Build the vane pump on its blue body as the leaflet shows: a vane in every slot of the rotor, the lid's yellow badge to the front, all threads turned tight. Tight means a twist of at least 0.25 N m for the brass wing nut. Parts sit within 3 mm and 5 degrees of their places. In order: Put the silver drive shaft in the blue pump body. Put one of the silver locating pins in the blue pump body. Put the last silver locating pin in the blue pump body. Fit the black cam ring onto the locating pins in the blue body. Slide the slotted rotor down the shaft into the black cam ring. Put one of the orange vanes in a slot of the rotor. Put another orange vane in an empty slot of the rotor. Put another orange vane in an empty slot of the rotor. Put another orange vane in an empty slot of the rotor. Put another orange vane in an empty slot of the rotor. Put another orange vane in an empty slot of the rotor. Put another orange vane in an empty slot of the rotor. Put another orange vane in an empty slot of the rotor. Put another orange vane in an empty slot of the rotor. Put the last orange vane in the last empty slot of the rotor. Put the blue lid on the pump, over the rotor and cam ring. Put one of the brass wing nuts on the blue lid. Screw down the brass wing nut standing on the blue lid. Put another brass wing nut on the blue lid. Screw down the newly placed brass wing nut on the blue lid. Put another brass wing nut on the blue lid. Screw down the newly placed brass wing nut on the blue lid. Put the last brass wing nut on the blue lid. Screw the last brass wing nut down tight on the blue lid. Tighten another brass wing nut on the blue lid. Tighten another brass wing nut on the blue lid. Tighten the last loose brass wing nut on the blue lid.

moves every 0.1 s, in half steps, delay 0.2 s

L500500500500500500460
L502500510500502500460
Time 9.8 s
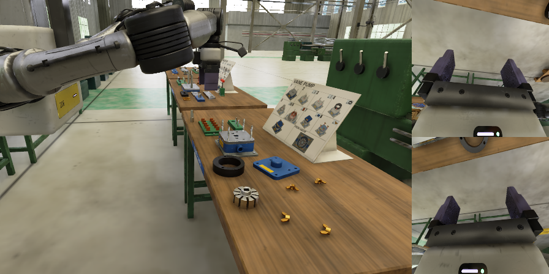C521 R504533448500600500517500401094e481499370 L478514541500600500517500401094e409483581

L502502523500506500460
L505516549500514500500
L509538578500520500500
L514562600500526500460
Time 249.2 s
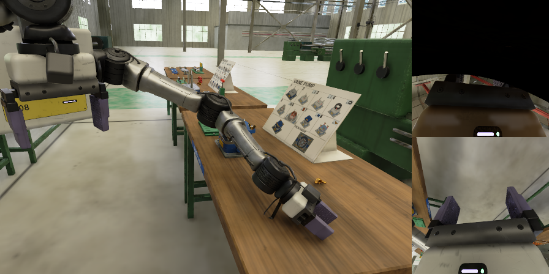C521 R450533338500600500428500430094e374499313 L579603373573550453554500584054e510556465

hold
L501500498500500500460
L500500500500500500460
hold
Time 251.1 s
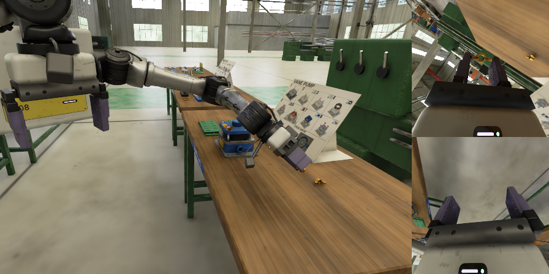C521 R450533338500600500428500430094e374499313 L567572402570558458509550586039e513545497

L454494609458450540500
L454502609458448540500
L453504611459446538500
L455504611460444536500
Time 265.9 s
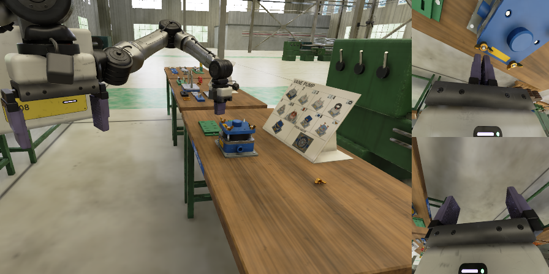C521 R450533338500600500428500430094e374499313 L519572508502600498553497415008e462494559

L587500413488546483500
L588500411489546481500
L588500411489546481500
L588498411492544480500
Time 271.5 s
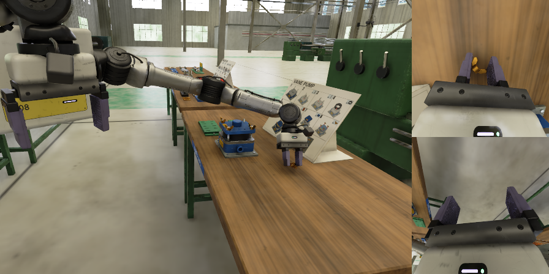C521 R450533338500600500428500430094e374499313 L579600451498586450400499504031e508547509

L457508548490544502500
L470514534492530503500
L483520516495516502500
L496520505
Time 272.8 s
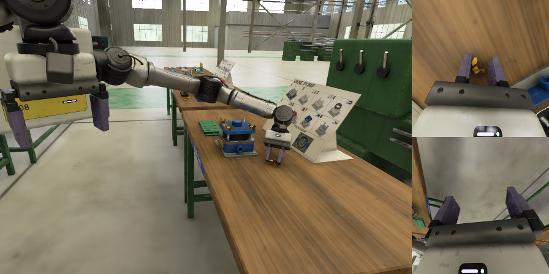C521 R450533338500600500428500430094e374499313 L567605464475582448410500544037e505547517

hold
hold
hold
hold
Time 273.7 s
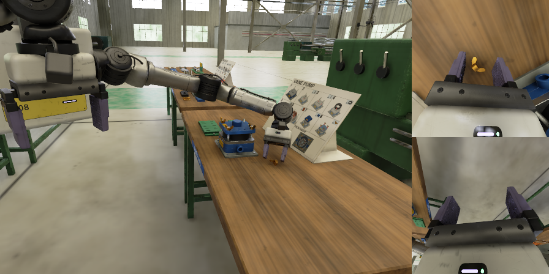C521 R450533338500600500428500430094e374499313 L567599464478585452411503545054e504543521

L506496505537520456500
L506500505539522457500
L506502505540522459500
L506500505542522460500
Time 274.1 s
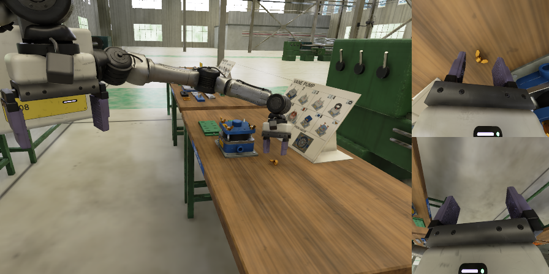C521 R450533338500600500428500430094e374499313 L568596465498596473420515558054e504538525

L506500505543522461500
L506498505546522465500e504502491
L506498505547520467500e507504486
L506496505544516470500
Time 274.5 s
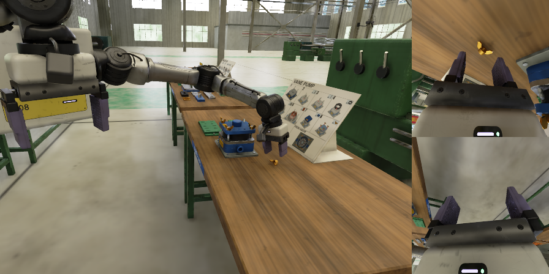C521 R450533338500600500428500430094e374499313 L570596466529595505438515577054e504538524

L505498504538514476500
L501510503524508487500
L500520500
L501516503
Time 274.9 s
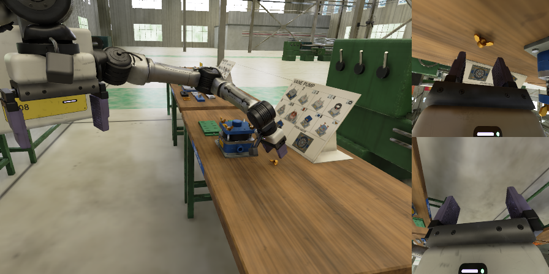C521 R450533338500600500428500430094e374499313 L571596467548584526449502586054e505539522

L502506501500500500500
L500500500
hold
hold
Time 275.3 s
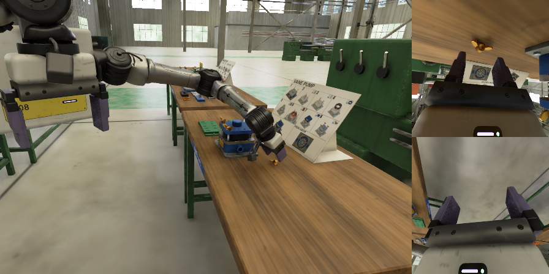C521 R450533338500600500428500430094e374499313 L571598467550582529450500586054e505541521

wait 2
L502504496500516500500
L503508495500530500500
L501516498500528500500
L500524500500518500500
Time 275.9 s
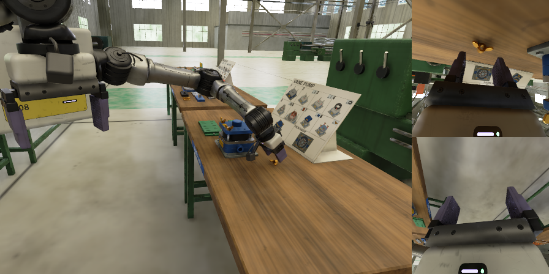C521 R450533338500600500428500430094e374499313 L571599466553582523460500591054e504540522

L499524497
L499518497
L501510498
hold
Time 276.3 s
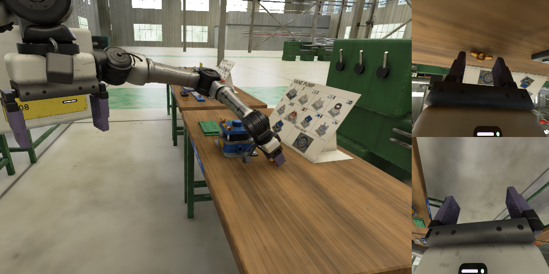C521 R450533338500600500428500430094e374499313 L571603466554582519467500594054e504540523

hold
L500500500500500500460
L500500500500500500460
L499500502500500500460
L499500502500500500460
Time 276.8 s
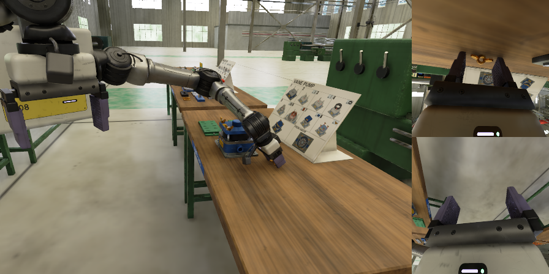C521 R450533338500600500428500430094e374499313 L571604466554582519467500594054e504541523

L500500500500500500460
L500500500500500500490
L500500500500500500490
L500500500500500500490
hold
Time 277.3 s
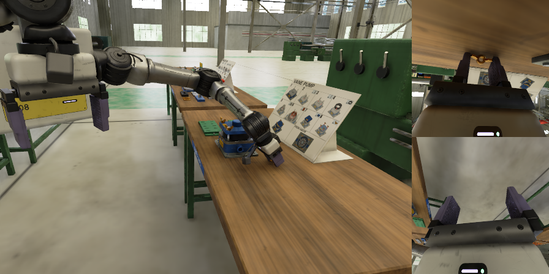C521 R450533338500600500428500430094e374499313 L571604466554582519467500594038e504541523

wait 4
L500488500
L500472500
L497448505495500502500
L494428513489498508500
L486416533477492520500
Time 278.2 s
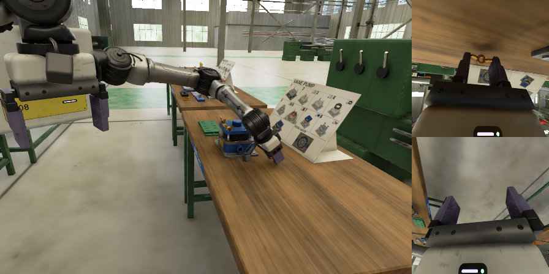C521 R450533338500600500428500430094e374499313 L571598466554582518467501594038e503538525

L477414551465488530500
L471412564457486539500
L466414570451482545500
L466430570452480548500
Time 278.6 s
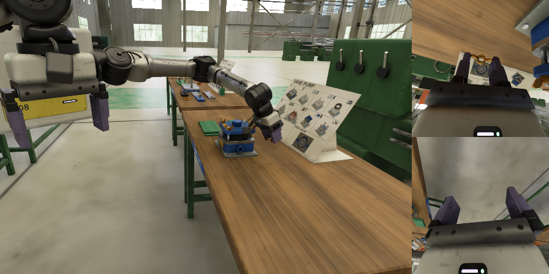C521 R450533338500600500428500430094e374499313 L567582474539592504460513591038e499528533

L466448570453482551500
L466470570457482552500
L465486572459482553500e476488522
L465494572459482556500
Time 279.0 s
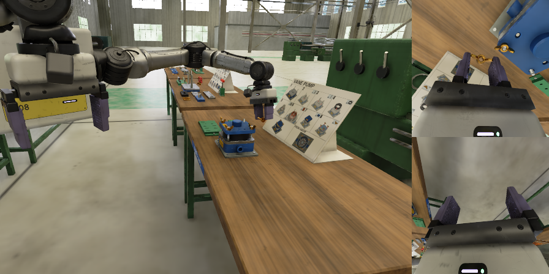C521 R450533338500600500428500430094e374499313 L559569490506596474441525577038e489515545

L464496574463484558500
L465500572466486557500
L469508567468488556500
L476524555475490548500
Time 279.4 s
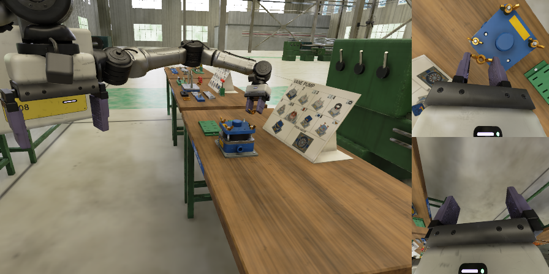C521 R450533338500600500428500430094e374499313 L552567505474580446423516562038e486513548

L481540540483494534500
L489540522491498518500
L496532509498500508500
L499516502501500503500
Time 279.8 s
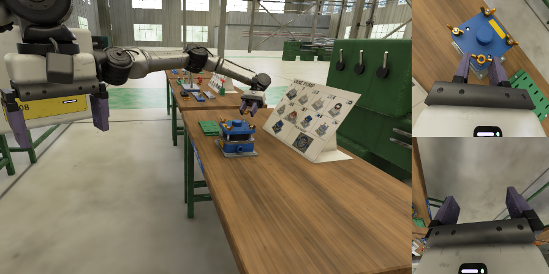C521 R450533338500600500428500430094e374499313 L547573516456559432417501555038e489518545

hold
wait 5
L500502500
L500504500497500501500
L498506499
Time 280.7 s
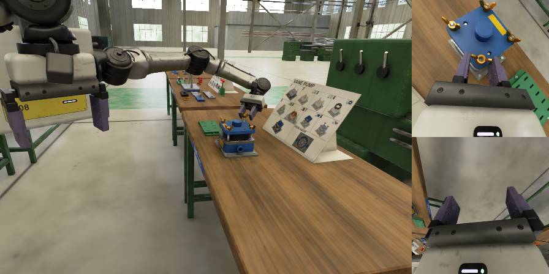C521 R450533338500600500428500430094e374499313 L546576517455558432417500555038e491520544

L498506499496502503500
L498506499
L498508499
L500510500
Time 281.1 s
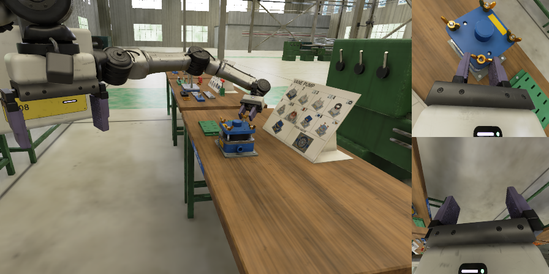C521 R450533338500600500428500430094e374499313 L546577516454555431417500556038e492521543

L500510500
L500510500
L500508500
hold
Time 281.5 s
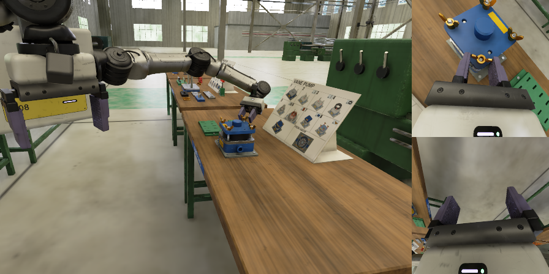C521 R450533338500600500428500430094e374499313 L546579516454555431417500556038e492522542

hold
L500500500
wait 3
L500500500500500500510
L500500500500500500509
hold
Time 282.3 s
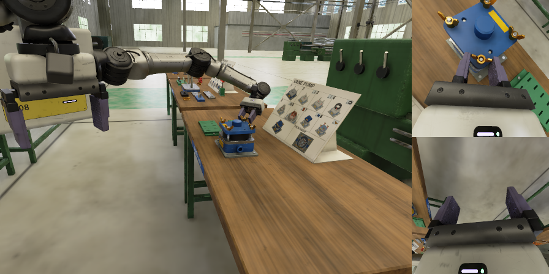C521 R450533338500600500428500430094e374499313 L546580516454555431417500556038e492522542

hold
hold
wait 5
L500482500
L500464500500498500460
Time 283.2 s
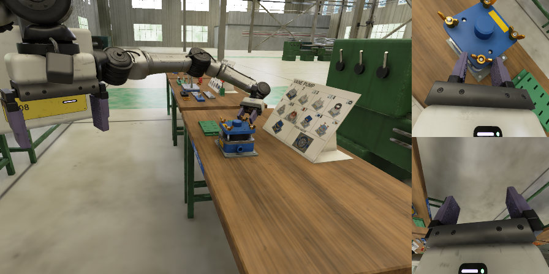C521 R450533338500600500428500430094e374499313 L546580516454555431417500556047e492522542

L501460503503498499460
L502466501508496502461
L504482500526486506500
L504498500545474508500
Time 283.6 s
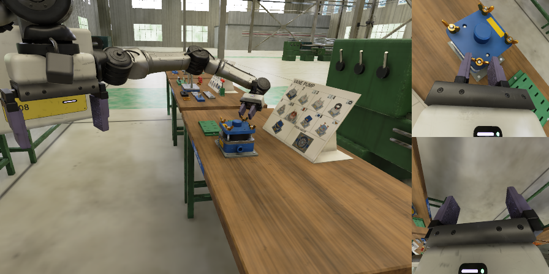C521 R450533338500600500428500430094e374499313 L546574517454556431417500555030e491520544

L503506504558464508500
L505506504562456506500
L507506504561450503500
L507506504558448499500
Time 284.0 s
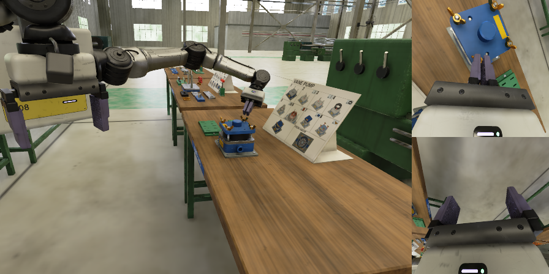C521 R450533338500600500428500430094e374499313 L547572517462573443409481537005e487514547

L506504505555446496500
L506502505551444491500
L508502506549440486500
L506502505545442484500
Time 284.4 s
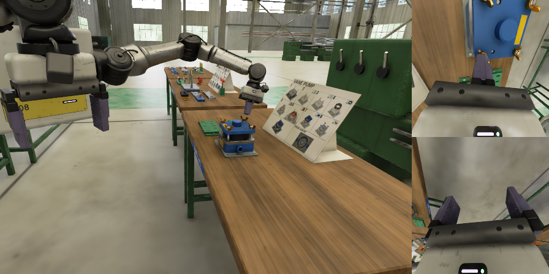C521 R450533338500600500428500430094e374499313 L548574518479593469404475490000e482505550

L505500503534454485500
L504502502521468488500
L501512503510484494500
L501522503504494497500
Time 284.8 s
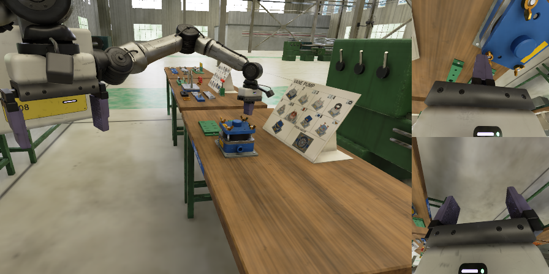C521 R450533338500600500428500430094e374499313 L550574519497600496415495447000e481498549

L500518500
hold
hold
hold
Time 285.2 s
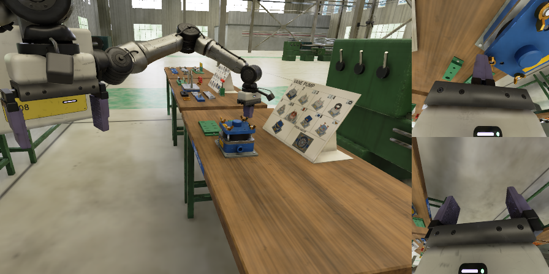C521 R450533338500600500428500430094e374499313 L550577519501600501419501441000e481497548

L506498478499502502500
L513496460
L506498456
L491498464
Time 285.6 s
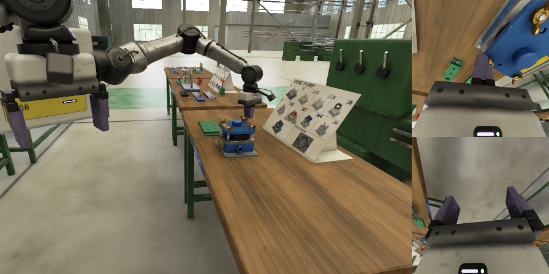C521 R450533338500600500428500430094e374499313 L551577516500600500419500442000e482498548

L474500472
L463500475
L456502485
L456502508
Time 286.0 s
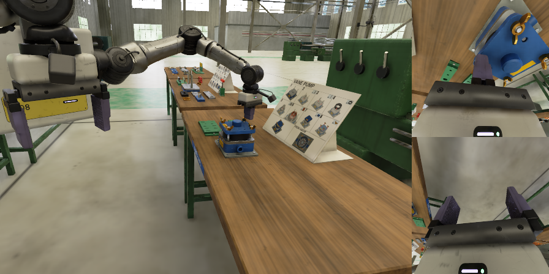C521 R451533339500600500428500430094e374499313 L549576511501600502419501442000e483499547

L462500537
L467500553
L480500550
L497500538
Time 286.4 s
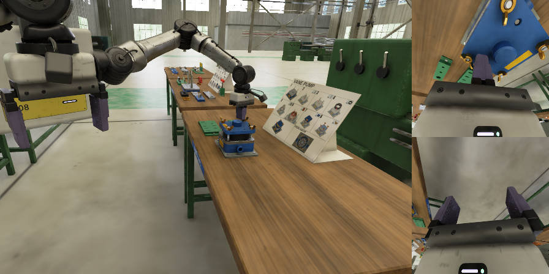C521 R450533338500600500428500430094e374499313 L539577515500600500419500442000e476492550

L520500532
L535498528
L539498517
L538500499
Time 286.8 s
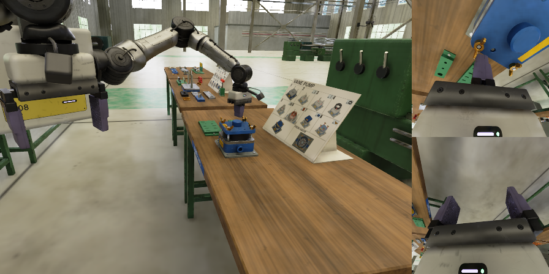C521 R450533338500600500428500430094e374499313 L542577522499600500419499442000e476492551

L540500473
L539500452
L532500449
L513502455
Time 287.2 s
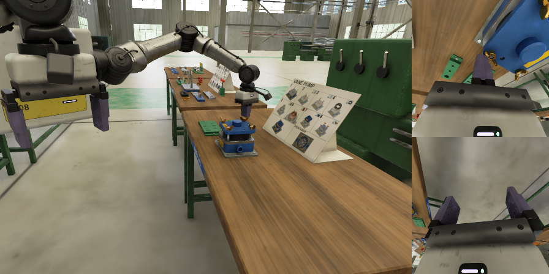C521 R450533339500600500428500430094e374499313 L548577519499600500419500442000e480496549

L489502463
L471502468
L465500476
L461502483
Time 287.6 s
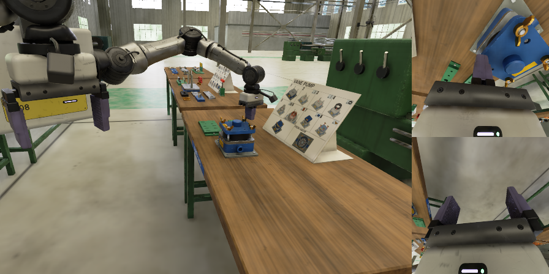C521 R450533339500600500428500430094e374499313 L550577511500600501419501441000e484500547

L450504498
L438508512
L447512532
L466512543
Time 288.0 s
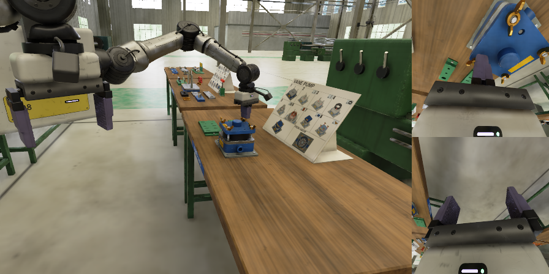C521 R451533338500600500428500431094e374499313 L543575512502600501419502442000e478493549

L488512543
L504512538
L520512532
L532512522
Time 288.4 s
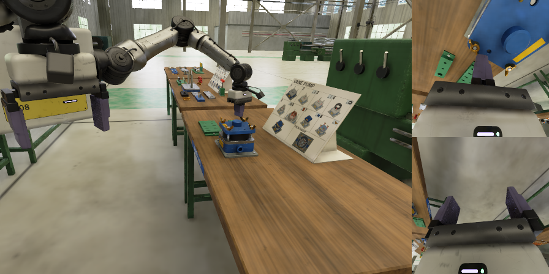C521 R450533338500600500428500430094e374499313 L540575520501600500419500442000e474491551

L536512504
L535512484
L534512463
L530512448
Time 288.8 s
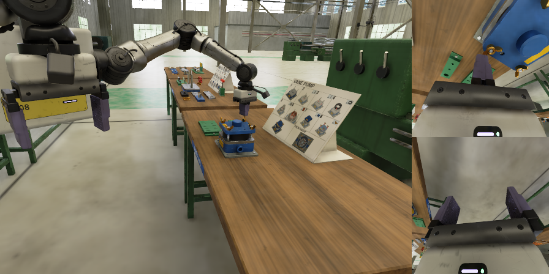C521 R451533339500600500428500430094e374499313 L547576521500600500419500442000e479495550

L516512448
L500512455
L478512463
L463512471
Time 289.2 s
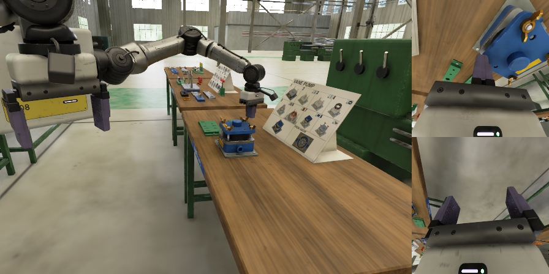C521 R451533339500600500428500430094e374499313 L552576513500600501419500441000e483500548

L458512486
L456512503
L453512528
L455512547
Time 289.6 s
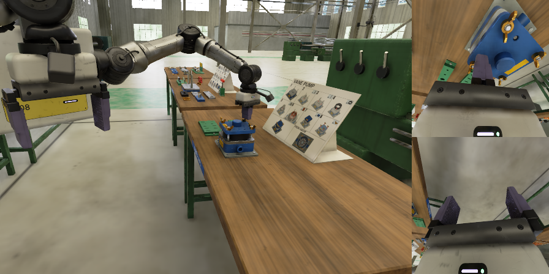C521 R451533338500600500428500431094e374499313 L545576509501600500419501442000e481496548

L467512555
L486512551
L508512544
L526512537
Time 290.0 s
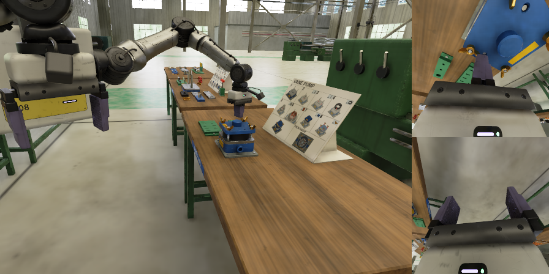C521 R450533338500600500428500430094e374499313 L539576517500600499419500442000e475491551

L536512522
L538512503
L542512478
L539502461
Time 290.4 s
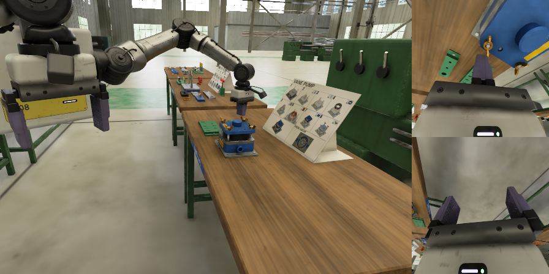C521 R450533339500600500428500430094e374499313 L545577522499600500419499442000e477495550

L530500457
L517500460
L498500463
L481500466
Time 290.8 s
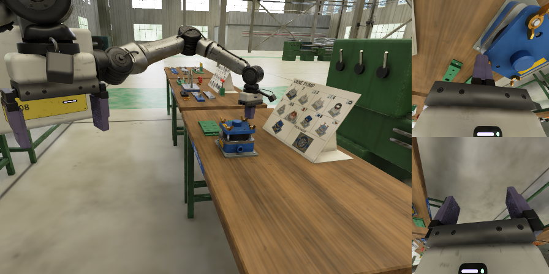C521 R450533338500600500428500430094e374499313 L551577514499600500419500441000e484501548

L468500473
L463502480
L456504490
L446506501
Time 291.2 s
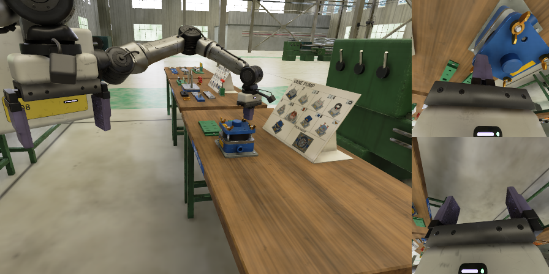C521 R451533339500600500428500430094e374499313 L548577511501600502419502442000e483500548

L442510523
L456512545
L476512549
L493512541
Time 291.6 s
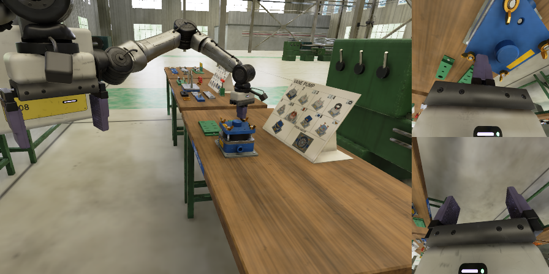C521 R450533338500600500428500431094e373499313 L541576514501600501418501442000e478493550

L513512533
L528512529
L536512513
L533512496
